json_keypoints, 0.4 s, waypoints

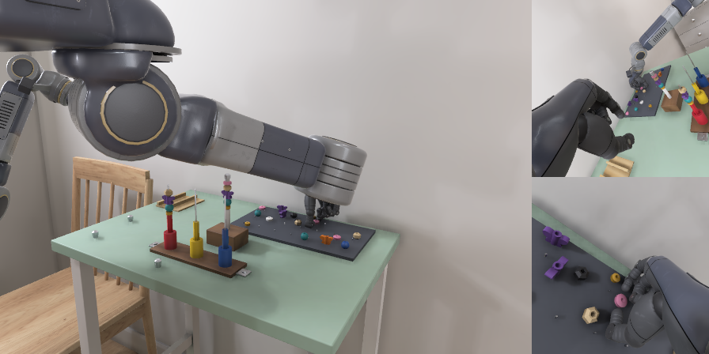R 695 -206 4, 2 0 -100, 100 -6 2, 17, tips 17 25 106, 17 69 107, 7 44 74, -10 40 66, -21 39 60. L 399 184 242, 25 -36 -90, -51 74 -44, 14, tips 15 -27 125, 15 -68 126, 6 -44 74, -10 -40 66, -22 -39 60. Base. Camera -215 -558 391, 84 47 -26, 49 -87 2
{"right": {"points": [692.0, -205.1, 123.5, 676.6, -204.6, 3.1, 713.1, -206.8, 4.0], "thumb": [17.1, 24.8, 105.9], "index": [17.0, 68.9, 107.4], "middle": [6.7, 43.9, 73.6], "ring": [-9.7, 40.2, 65.9], "little": [-20.9, 38.8, 59.8]}, "left": {"points": [369.0, 226.8, 350.1, 390.6, 196.4, 234.7, 408.0, 171.3, 249.6], "thumb": [15.2, -26.6, 124.7], "index": [15.1, -67.7, 125.5], "middle": [6.2, -43.5, 73.7], "ring": [-9.8, -40.1, 66.2], "little": [-21.6, -39.0, 59.7]}, "base": [0.0, 0.0, 0.000]}

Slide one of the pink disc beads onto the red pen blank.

{"right": {"points": [692.1, -205.3, 122.8, 679.8, -204.9, 2.4, 710.0, -206.7, 3.2], "thumb": [17.1, 29.0, 106.8], "index": [17.0, 64.9, 108.4], "middle": [6.7, 43.9, 73.7], "ring": [-9.8, 40.2, 65.9], "little": [-20.6, 38.8, 59.9]}, "left": {"points": [369.0, 226.6, 350.1, 390.6, 196.3, 234.8, 408.0, 171.2, 249.6], "thumb": [15.4, -26.6, 124.7], "index": [14.9, -67.3, 125.4], "middle": [6.1, -43.0, 73.8], "ring": [-9.8, -39.9, 65.9], "little": [-21.5, -39.0, 59.8]}}
